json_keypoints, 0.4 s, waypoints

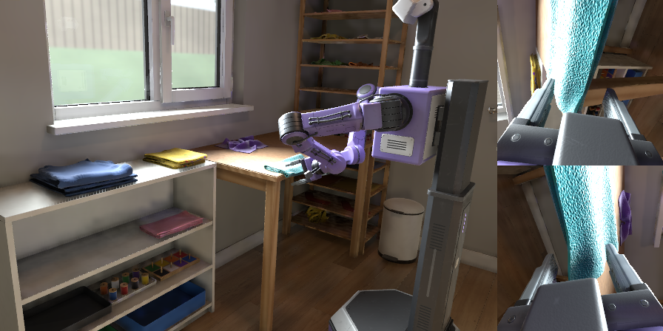R 483 -81 778, 91 0 -42, 42 0 91, 72. L 484 101 779, 91 0 -42, -42 0 -91, 72. Base. Camera -377 1518 1243, 59 -77 -25, -79 -62 3
{"right": {"points": [374.1, -81.6, 828.1, 463.8, -81.4, 736.0, 502.4, -81.6, 819.9]}, "left": {"points": [374.6, 101.1, 828.8, 464.2, 101.3, 736.7, 502.9, 101.3, 820.5]}, "base": [0.0, 0.0, 0.000]}

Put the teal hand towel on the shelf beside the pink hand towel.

{"right": {"points": [390.4, -81.9, 832.8, 481.2, -81.7, 743.2, 517.5, -81.8, 821.7]}, "left": {"points": [391.3, 101.4, 833.8, 481.6, 101.5, 743.2, 518.8, 101.5, 823.7]}}
